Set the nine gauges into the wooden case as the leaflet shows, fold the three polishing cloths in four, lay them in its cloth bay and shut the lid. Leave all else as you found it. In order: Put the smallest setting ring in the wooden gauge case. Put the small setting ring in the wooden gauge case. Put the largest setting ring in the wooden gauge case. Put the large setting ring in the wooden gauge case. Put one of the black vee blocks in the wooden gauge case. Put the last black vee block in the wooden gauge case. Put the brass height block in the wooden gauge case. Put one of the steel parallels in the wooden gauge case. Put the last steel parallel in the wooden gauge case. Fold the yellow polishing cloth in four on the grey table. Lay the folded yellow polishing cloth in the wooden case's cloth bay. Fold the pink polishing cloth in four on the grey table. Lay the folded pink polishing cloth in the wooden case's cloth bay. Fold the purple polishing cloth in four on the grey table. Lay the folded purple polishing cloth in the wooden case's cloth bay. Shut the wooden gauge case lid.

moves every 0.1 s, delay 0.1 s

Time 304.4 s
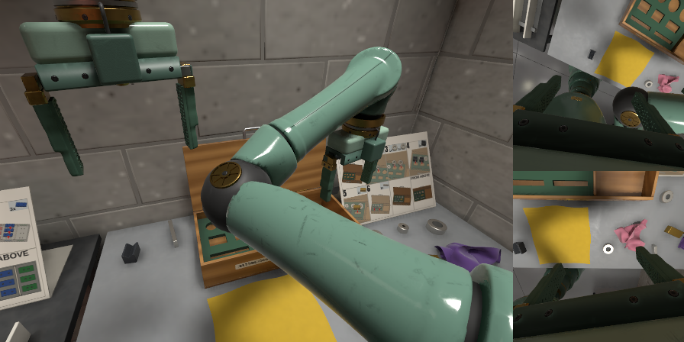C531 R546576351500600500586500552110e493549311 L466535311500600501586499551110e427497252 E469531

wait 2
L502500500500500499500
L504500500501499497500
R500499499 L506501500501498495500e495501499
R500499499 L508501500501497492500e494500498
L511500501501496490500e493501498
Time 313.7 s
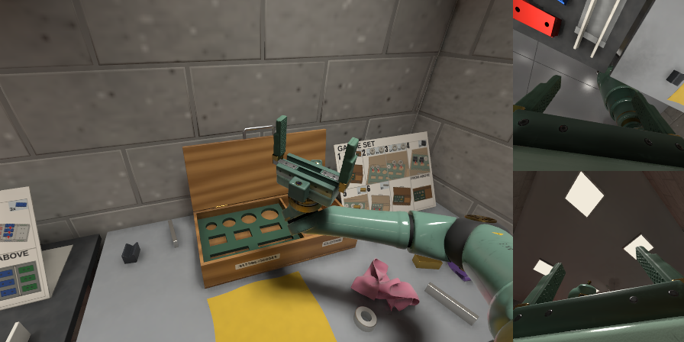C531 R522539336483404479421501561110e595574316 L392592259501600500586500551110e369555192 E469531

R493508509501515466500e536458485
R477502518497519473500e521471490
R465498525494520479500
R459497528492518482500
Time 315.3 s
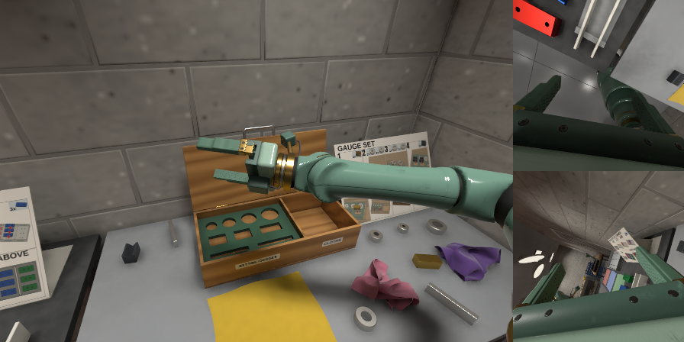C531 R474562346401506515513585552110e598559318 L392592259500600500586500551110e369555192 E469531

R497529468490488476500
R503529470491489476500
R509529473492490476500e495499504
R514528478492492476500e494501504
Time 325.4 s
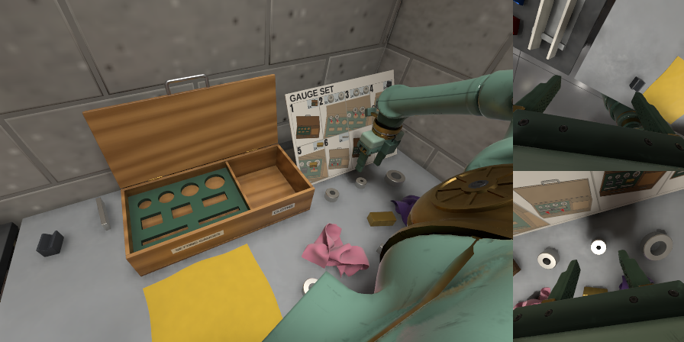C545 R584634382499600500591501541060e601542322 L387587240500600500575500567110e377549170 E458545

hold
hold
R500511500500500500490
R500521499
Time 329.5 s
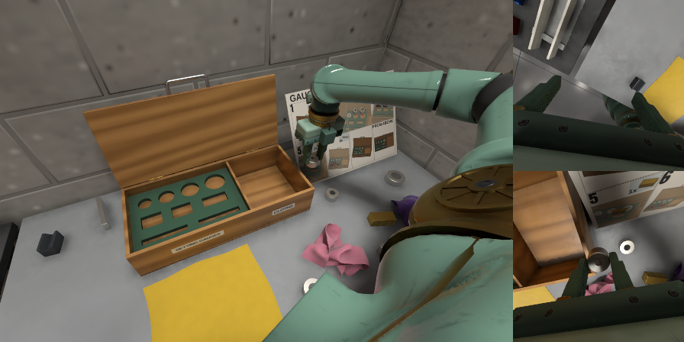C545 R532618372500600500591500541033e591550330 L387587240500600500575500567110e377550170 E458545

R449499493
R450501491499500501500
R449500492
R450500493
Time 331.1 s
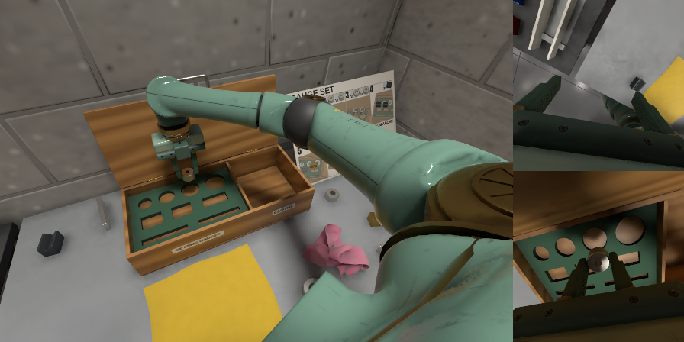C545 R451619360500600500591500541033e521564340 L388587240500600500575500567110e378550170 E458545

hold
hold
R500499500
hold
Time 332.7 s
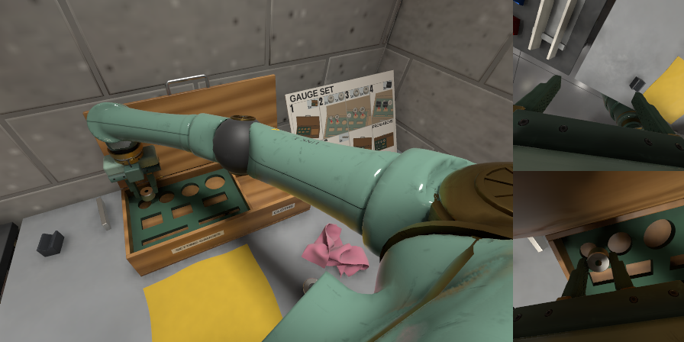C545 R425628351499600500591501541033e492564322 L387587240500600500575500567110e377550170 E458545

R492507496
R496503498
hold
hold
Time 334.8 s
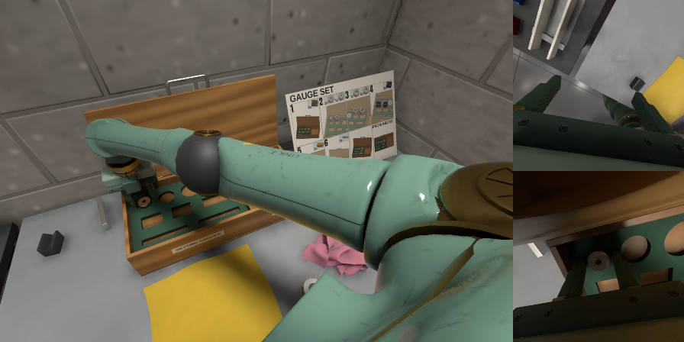C545 R422634350499600500591501541041e482562312 L387587240500600500575500567110e378550170 E458545

R502476500e521501527
R507468499e528499533
R511468497e527497530
R509478498
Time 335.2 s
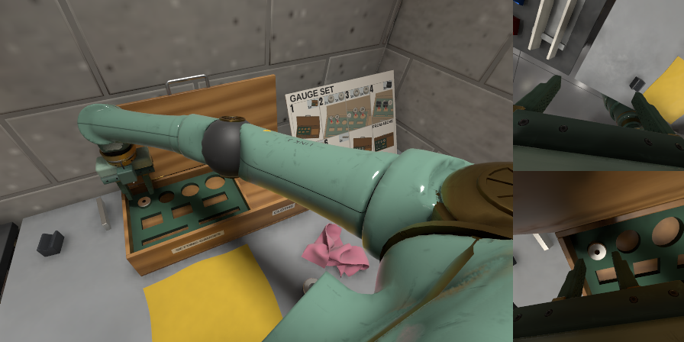C545 R424623349499600501591501541041e493562324 L387587240500600500575500567110e377550170 E458545

R504491499
hold
hold
R516497499500500500524
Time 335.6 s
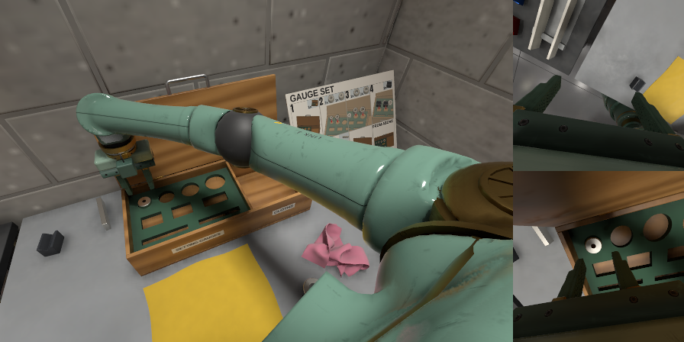C545 R425621349499600500591501541041e495561326 L388587240500600500575500567110e378550170 E458545

R533494499
R544494501
R545495502
R545497503499500499500
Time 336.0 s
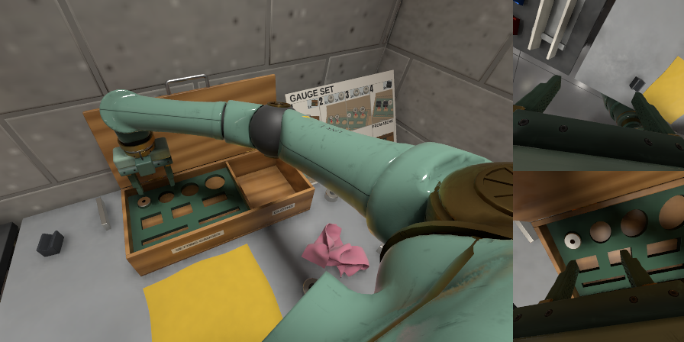C545 R442619350499600501591501541065e513564336 L387587240500600500575500567110e377550170 E458545

R546499504
R549500506
R551500508
R551501509
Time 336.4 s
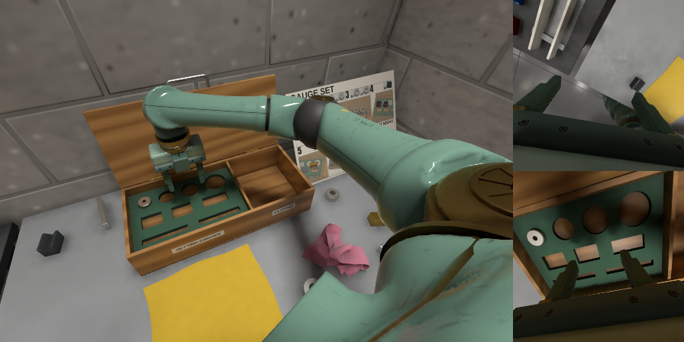C545 R460619352499600501591501541065e533564342 L387587240500600500575499567110e377550170 E458545

R550501509
R549500508
R550500508
R550500508
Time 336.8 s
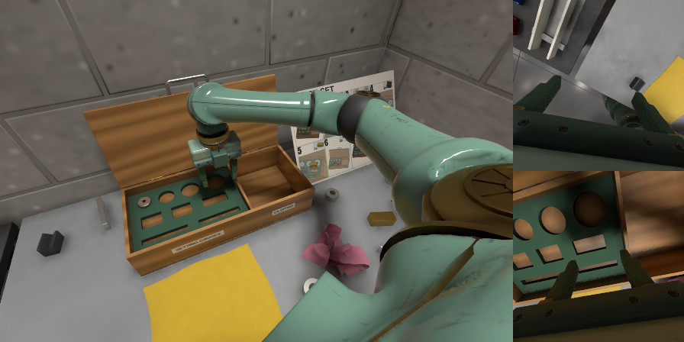C545 R480619356499600500591501541065e553563343 L387587240501600500575499567110e378550170 E458545

R549501508
R549501509
R549500509
R549500508500500500500
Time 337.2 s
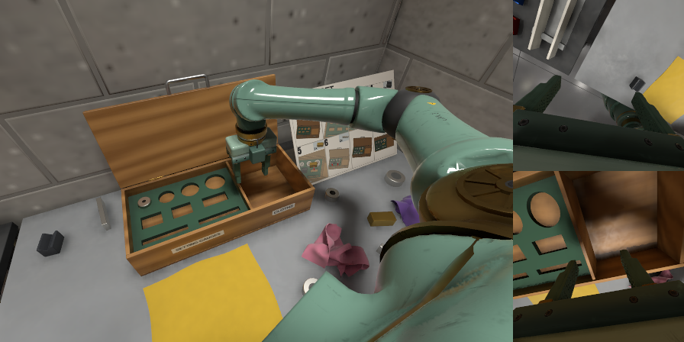C545 R503619360499600500591501541065e571559339 L387587240500600500575499567110e378550170 E458545

R550500508
R549500509
R549500509
R549500509
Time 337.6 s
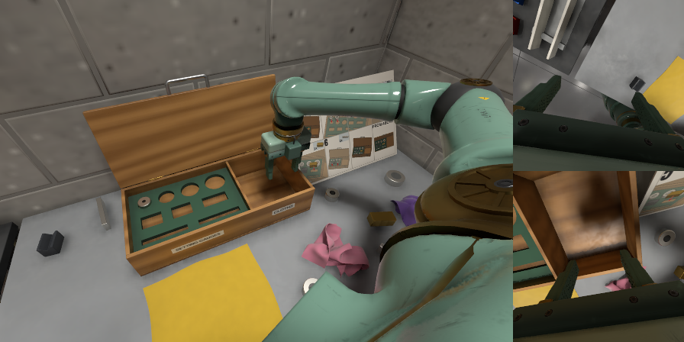C545 R521620363499600500591501541065e587552332 L387587240500600500575500567110e377550170 E458545

R548500508
R549500509501500499500
R548500509
R545503508
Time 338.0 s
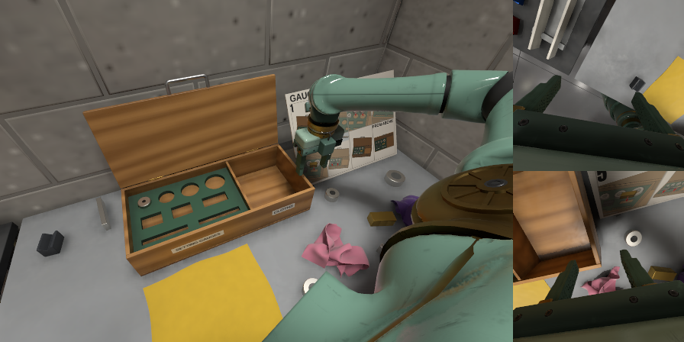C545 R541620366500600500591500541065e597544325 L387587240500600500575500567110e377550170 E458545

R540506507
R530512505
R521518503
R513523502
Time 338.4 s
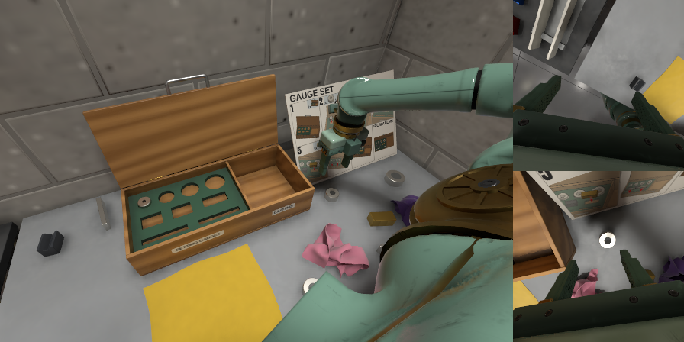C545 R555626369500600500591500541065e601540321 L387587240500600500575500567110e377550170 E458545

R508526501
R507527501
R507525501
R504516500
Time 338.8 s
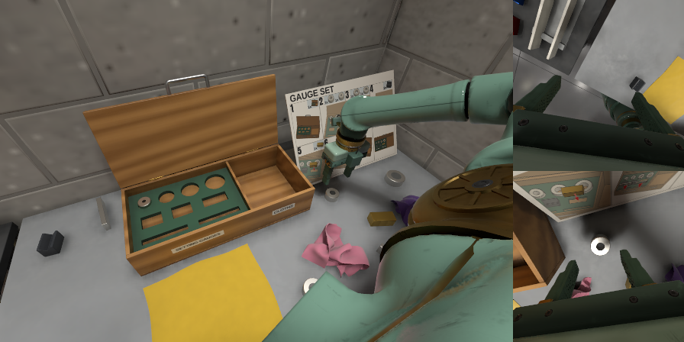C545 R558636369500600500591501541065e599543323 L387587240500600500575500567110e377550170 E458545

hold
hold
hold
R500509500500500500493
R500518500
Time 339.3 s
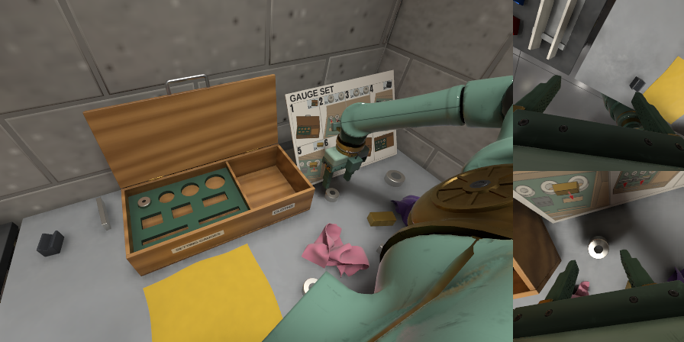C545 R558638369500600500591500541065e599544323 L387587240500600500575500567110e377549170 E458545

R500522499
R500520499
R500521498
R501520499
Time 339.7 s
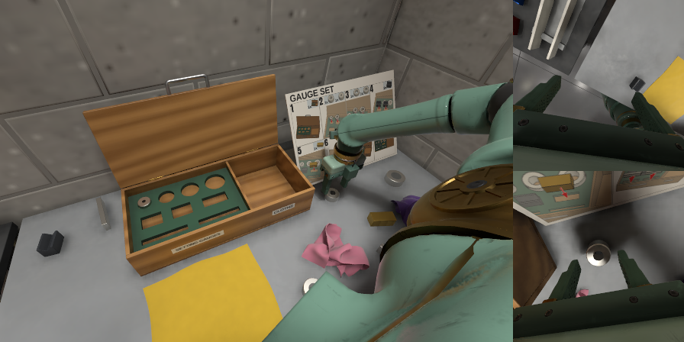C545 R558647369499600499591501541058e596549325 L387587240500600500575500567110e377549170 E458545

R500512499
R500504500
hold
R500499500501500500460
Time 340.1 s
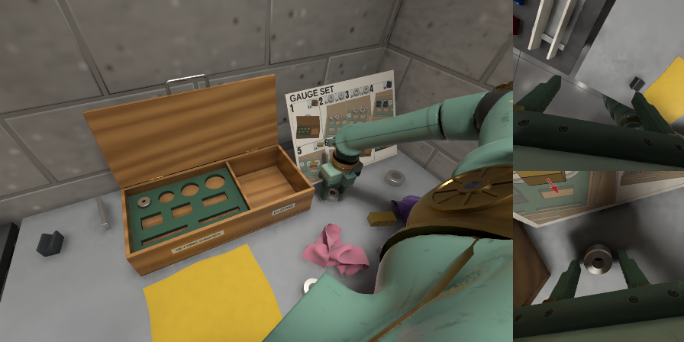C545 R558652368500600500591501541058e595550326 L387587240500600500575500567110e377549170 E458545

R500499500501500500460
R500499500500500500460
hold
hold
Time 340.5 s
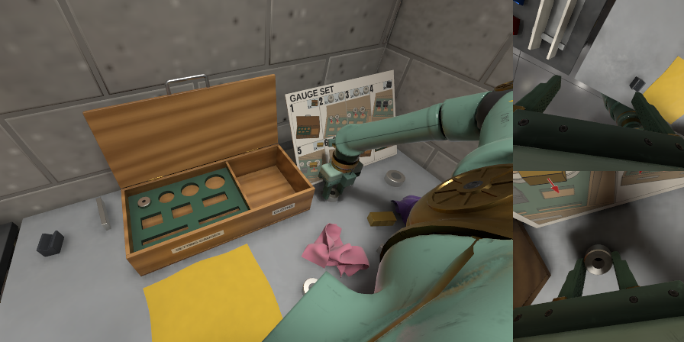C545 R558651368500600500591500541040e596550326 L387587240500600500575500567110e377550170 E458545

hold
R501485499
R502470498
R504462498
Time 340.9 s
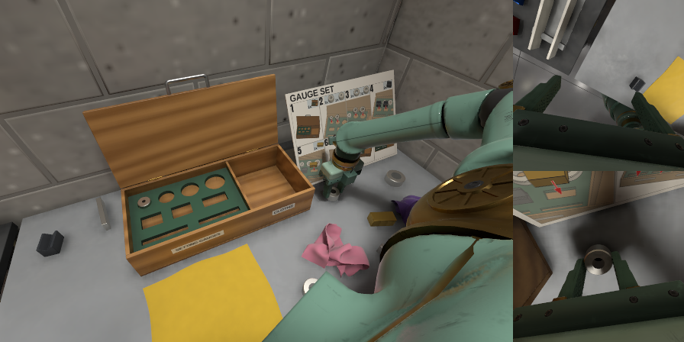C545 R558646368500600500591500541040e597547324 L387587240500600500575500567110e377549170 E458545

R503463498
R499464499
R494465499
R487468498
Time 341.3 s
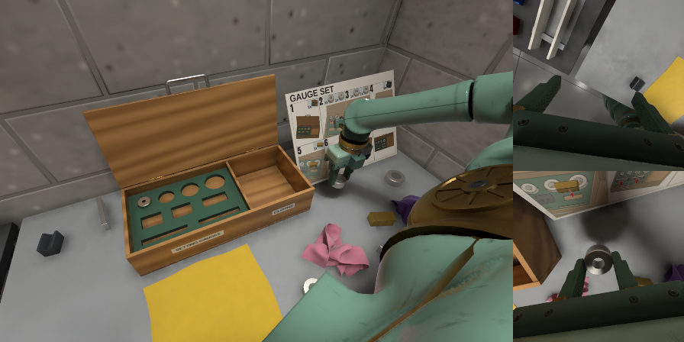C545 R557629368500600501591500541040e601540321 L387587240500600500575500567110e377549170 E458545

R479470499
R471474499
R465479498
R460485497499500501500
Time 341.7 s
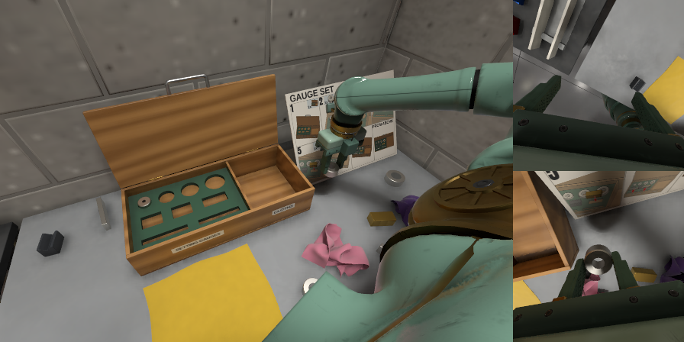C545 R547620367500600500591500541040e599541323 L387587240500600500575500567110e377549170 E458545

R456491496
R453496495
R452499494e474520519
R451500494500500500500
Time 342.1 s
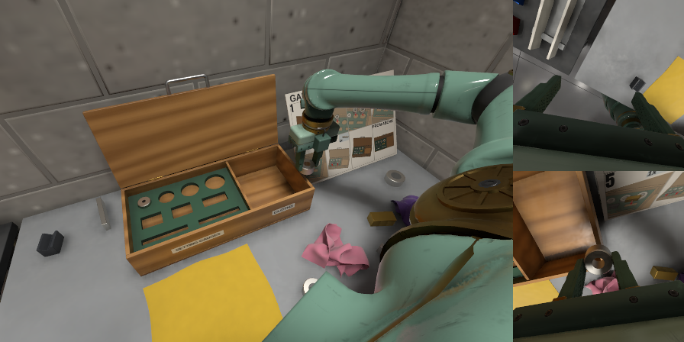C545 R525618365499600500591500541040e591550330 L387587240500600500575500567110e377549170 E458545

R450500494
R452501494
R452501494
R451500493
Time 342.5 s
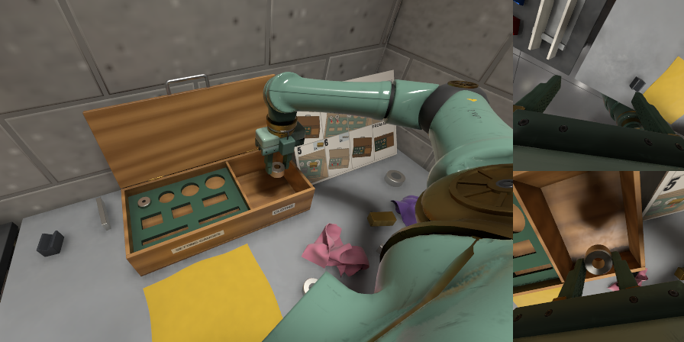C545 R507619364500600500591500541040e575558338 L387587240500600500575500567110e377549170 E458545

R452500494
R451500494
R452500494
R452500494
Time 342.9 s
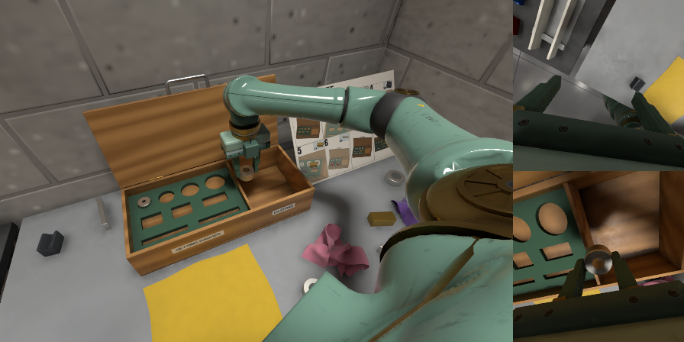C545 R487619361500600500591500541040e558562342 L387587240500600500575500567110e377549170 E458545

R452500494
R452500493
R452499494500500501500
R452500494
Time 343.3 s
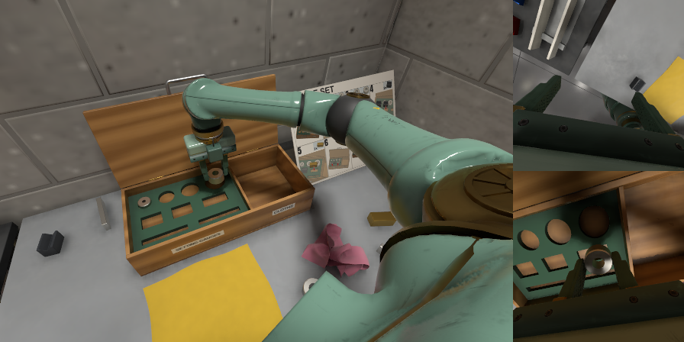C545 R467619359500600500591500541040e538564343 L387587240500600500575500567110e377549170 E458545

R452500494
R455501494
R458502495
R464504496
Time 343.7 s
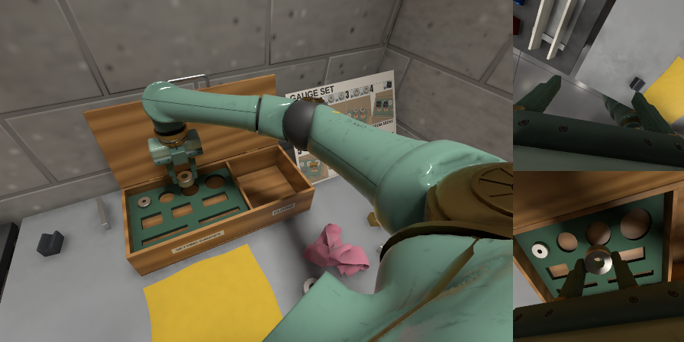C545 R448620357500600500591500541040e519564339 L388587240500600500575500567110e378549170 E458545

R469506497
R477508499
R484510499
R490511500
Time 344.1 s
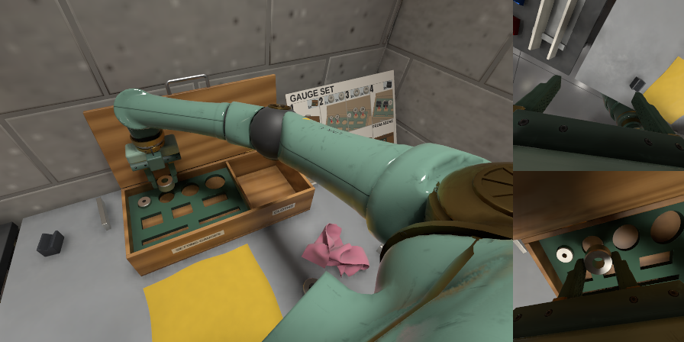C545 R437624356500600500591500541040e506565333 L388587240500600500575500567110e378549170 E458545

R494512500
R498512500500500500500
R500512500
R501507500
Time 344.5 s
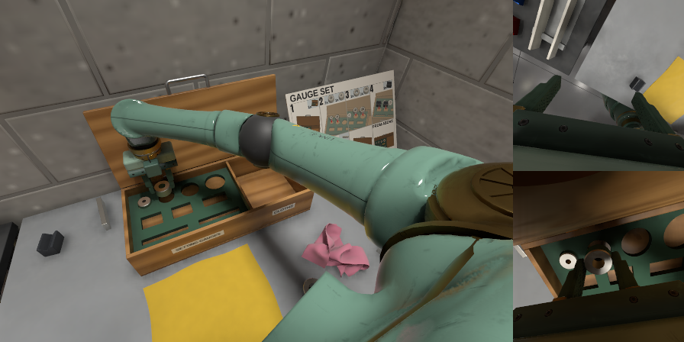C545 R435629356500600500591500541040e503566330 L388587240500600500575500567110e378549170 E458545

hold
R500499500
hold
hold
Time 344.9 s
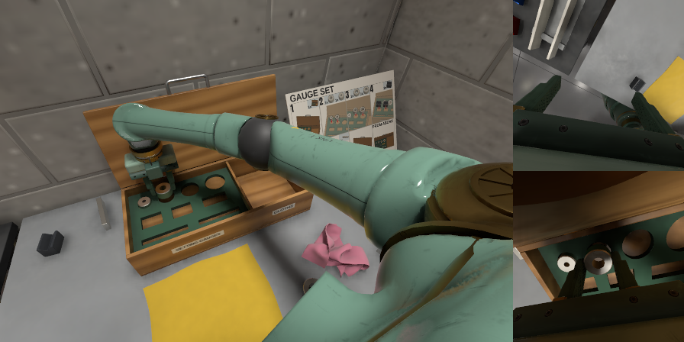C545 R435630356500600500591500541040e503567330 L387587240500600500575500567110e378550170 E458545

R501500498
R502502498
R502504498
R501505499
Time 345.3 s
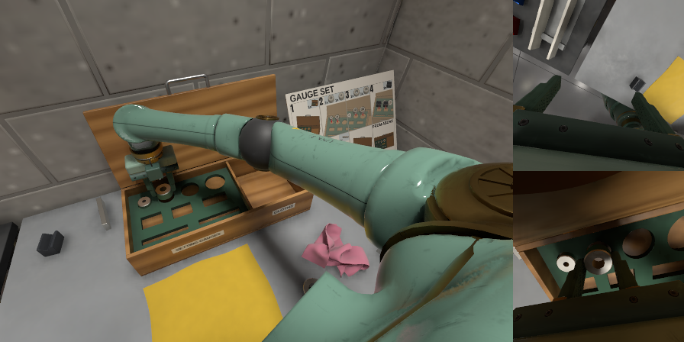C545 R436631355500600500591500541040e504568330 L387587240500600500575500567110e378550170 E458545

R500506500
R500506500
R500505499
R501505499
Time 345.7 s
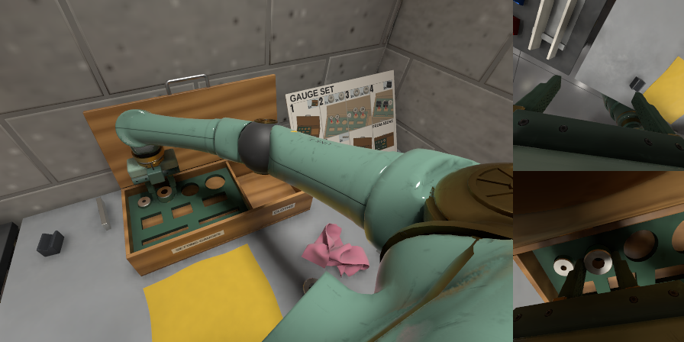C545 R436634355500600500591500541040e503569329 L387587240500600500575500567110e378549170 E458545

hold
hold
R500499500
hold
hold
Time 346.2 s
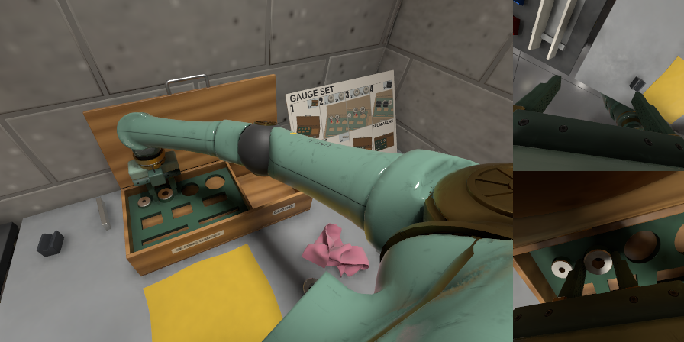C545 R436635355500600500591500541040e503569329 L387587240500600500575500567110e378549170 E458545

R500499500500500500514
R500499500500500500508
hold
hold
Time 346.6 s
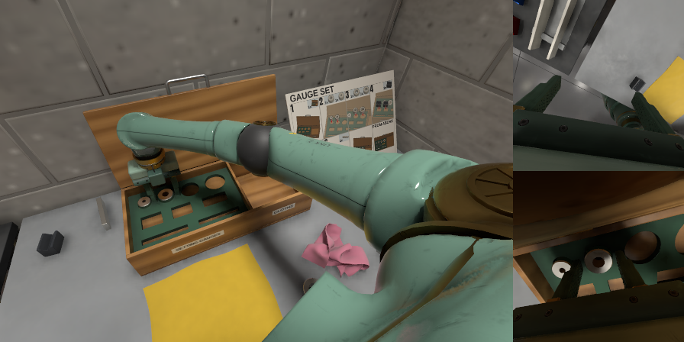C545 R435635356499600500591500541048e502569329 L387587240500600500575500567110e378550170 E458545

R501498500
R501488499
R501476499
R506468498
R511467498
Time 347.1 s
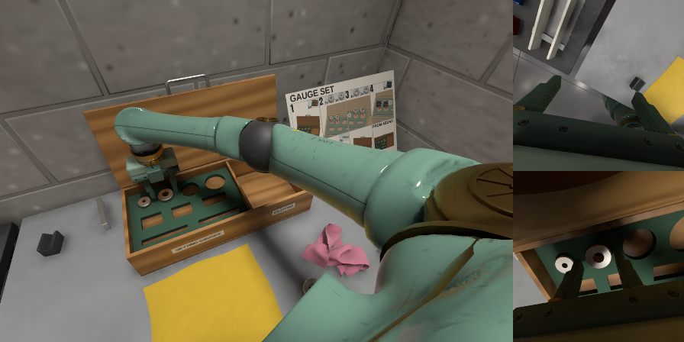C545 R436628355499600500591500541048e506566332 L387587240500600500575500567110e378550170 E458545

R510479498
R505491499
hold
hold
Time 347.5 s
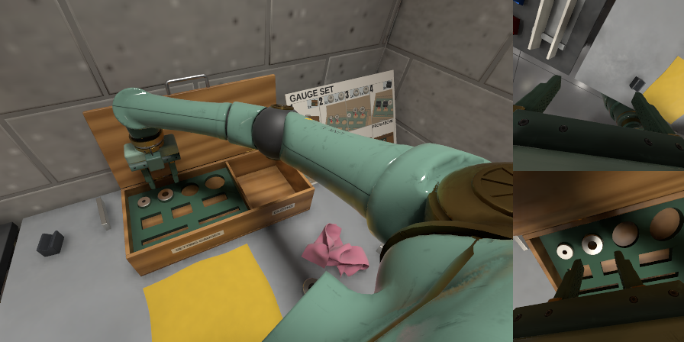C545 R439621355499600500591501541048e509565334 L387587240500600500575500567110e377550170 E458545

R517497498500500500534
R535494496
R547494496
R548495497
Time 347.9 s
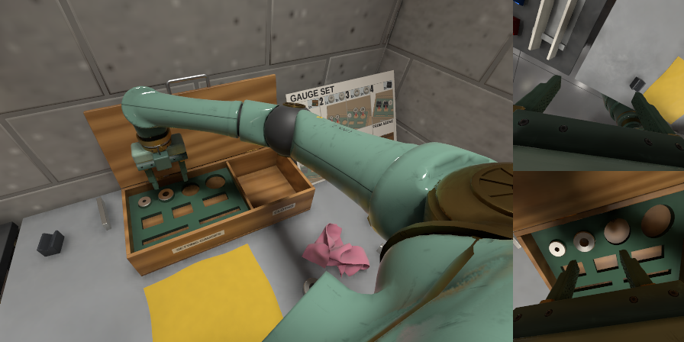C545 R448620354499600501591501541082e522566339 L387587240500600500575500567110e378550170 E458545

R548497500
R549498503
R552500505
R553500507
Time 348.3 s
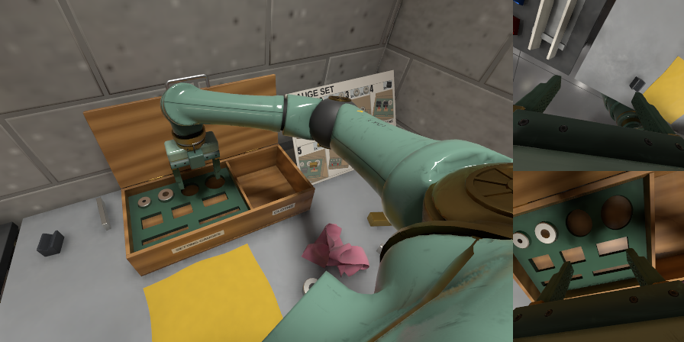C545 R468619354499600501591501541082e543565343 L388587240501600500575499567110e378550170 E458545

R553501507
R553501507
R553501507
R553500507
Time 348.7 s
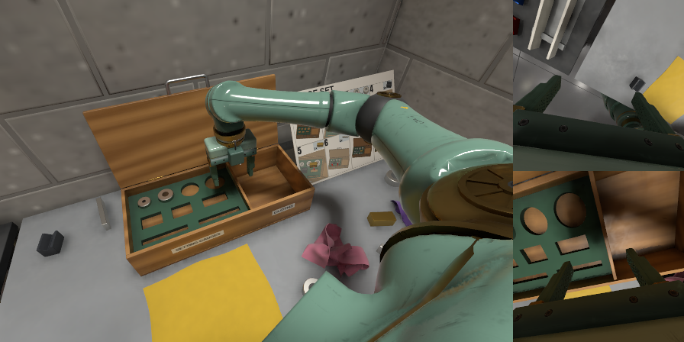C545 R489619357499600500591501541082e564562341 L387587240501600500575499567110e378550170 E458545

R553500507
R552500507
R552500508
R552501508
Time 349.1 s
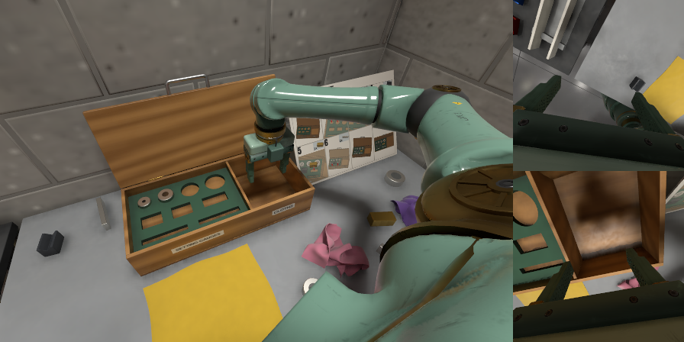C545 R511619360499600500591501541082e582555335 L387587240500600500575500567110e377550170 E458545

R552500507
R552500507501500500500
R552500507
R553500508
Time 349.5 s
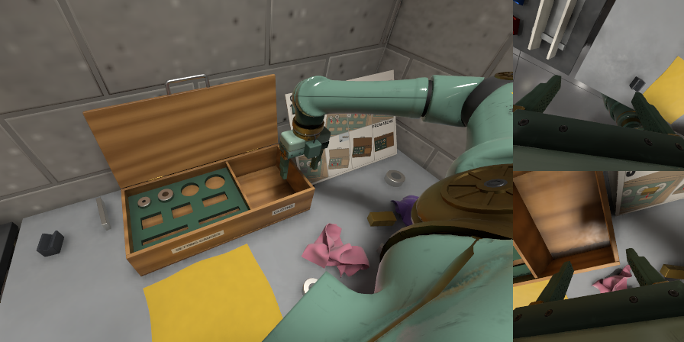C545 R532620363499600500591501541082e596546326 L387587240500600500575500567110e377550170 E458545

R553500508500500499500
R551500508
R552501509
R552502510
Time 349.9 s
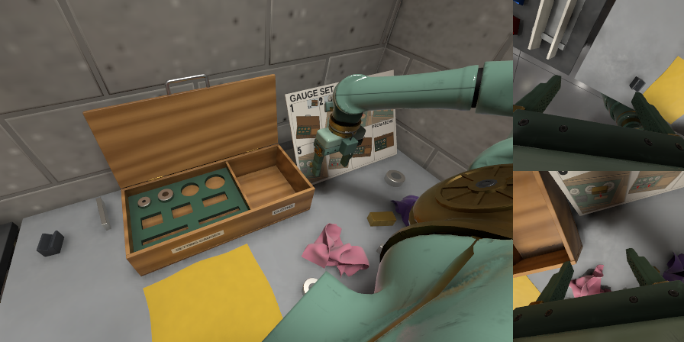C545 R554620367499600500591501541082e603536319 L387587240500600500575500567110e377550170 E458545

R551505511
R550508513
R549510516
R547510517
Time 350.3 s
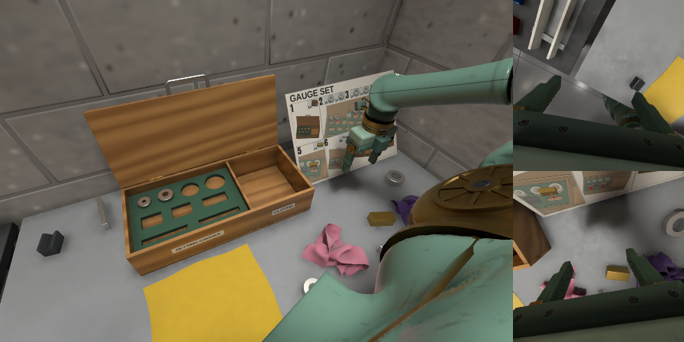C545 R575623372499600499591501541082e605533315 L387587240500600500575500567110e377550170 E458545

R547511517
R547511517
R546512516501500499500
R542513515
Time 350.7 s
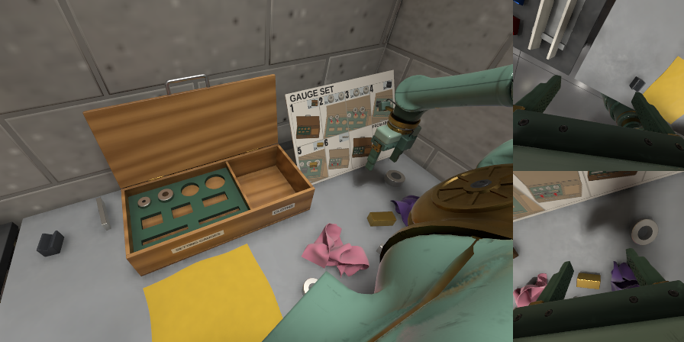C545 R595628379499600499591501541082e604536318 L387587240500600500575500567110e377550170 E458545

R536514514
R529515512
R524517510
R520517508
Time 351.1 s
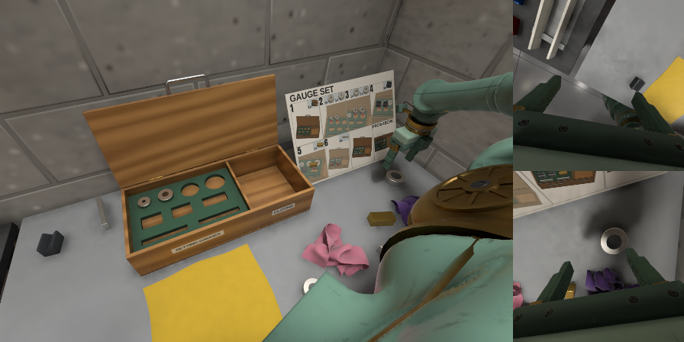C545 R609634384499600499591501541082e600545323 L387587240500600500575500567110e377550170 E458545

R511511505
hold
R500500500
hold
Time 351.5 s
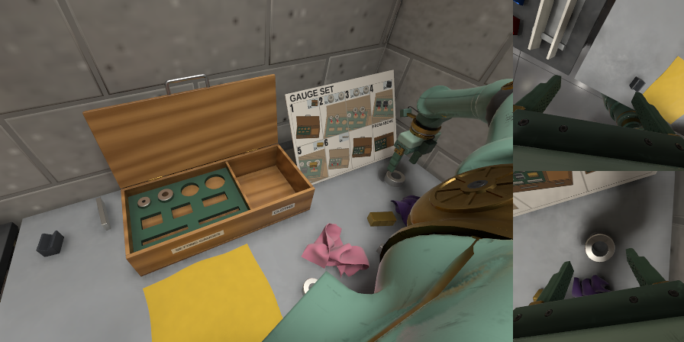C545 R613638386499600500591501541082e597548325 L387587240500600500575500567110e377550170 E458545

R500502500500500500492
R500509500
R500516500
R501520500
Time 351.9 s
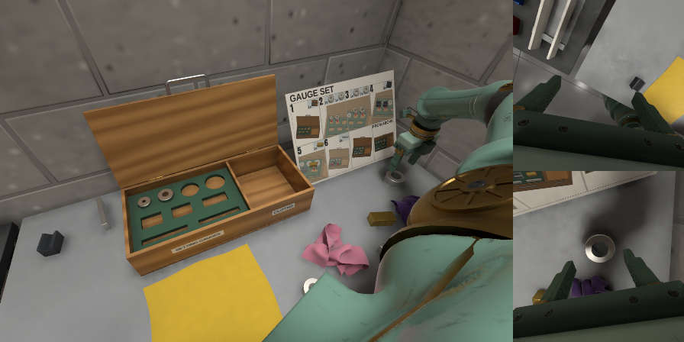C545 R613641386499600499591501541074e596551326 L387587240500600500575500567110e377550170 E458545

R501521499
R501521499
R501519500
R501512500501500500500
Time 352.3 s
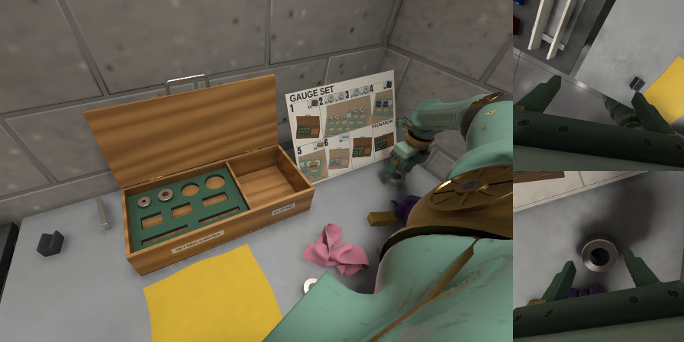C545 R614649386499600499591501541074e591559328 L387587240500600500575500567110e377550170 E458545

hold
hold
R500499500500500499460
R500500500500500500460
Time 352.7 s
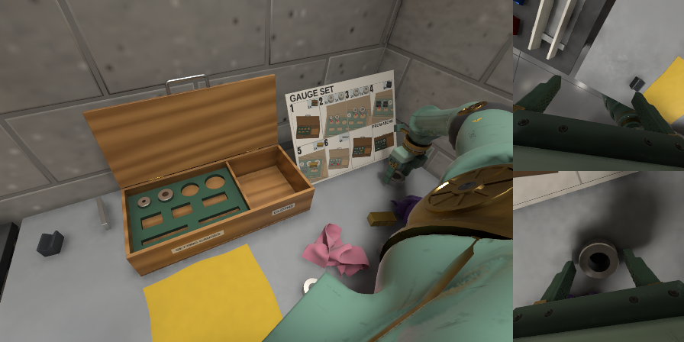C545 R614651386499600500591501541074e591560328 L387587240500600500575500567110e377550170 E458545

R500500500500500500460
R500500499500500500490
R500500499500500500490
R500500499500500500490
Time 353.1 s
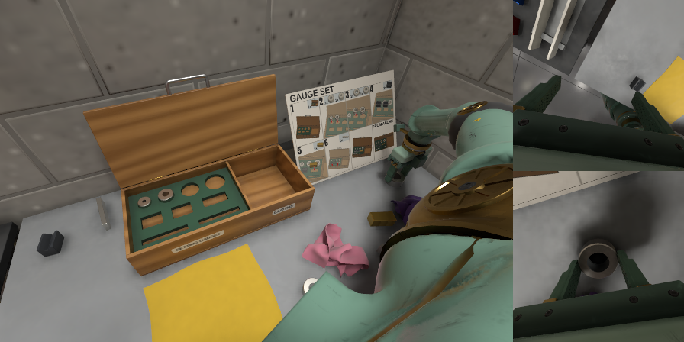C545 R614651386500600500591500541057e591560328 L387587240500600500575500567110e377550170 E458545

hold
hold
R500500500
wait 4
R499487498
